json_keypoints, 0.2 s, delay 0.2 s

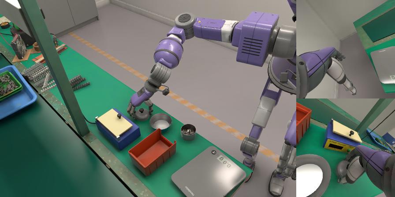R 443 -549 19, 0 0 -100, 71 -71 0, 58, tips 16 10 125, 21 82 125, 4 84 125, -13 77 122. L 564 18 247, 0 0 -100, -100 0 0, 96, tips 15 12 123, 21 -106 124, 4 -106 125, -13 -107 122. Camera 1052 -37 832, -59 -45 -67, -53 84 -10
{"right": {"points": [442.8, -548.8, 139.2, 415.1, -521.8, 19.1, 470.3, -576.8, 19.3], "thumb": [16.5, 9.8, 124.7], "index": [21.2, 81.6, 125.3], "middle": [4.0, 83.8, 125.4], "ring": [-12.5, 77.1, 121.5]}, "left": {"points": [564.1, 17.7, 367.3, 506.1, 17.7, 247.3, 622.1, 17.7, 247.3], "thumb": [15.0, 12.0, 123.1], "index": [21.1, -105.7, 124.2], "middle": [4.0, -106.2, 125.3], "ring": [-12.6, -106.9, 121.5]}}

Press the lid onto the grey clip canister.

{"right": {"points": [440.7, -541.1, 194.5, 418.6, -520.8, 74.1, 465.9, -562.5, 74.9], "thumb": [16.7, 47.1, 116.7], "index": [20.5, 60.0, 121.5], "middle": [4.7, 71.5, 123.4], "ring": [-11.8, 71.0, 120.5]}}
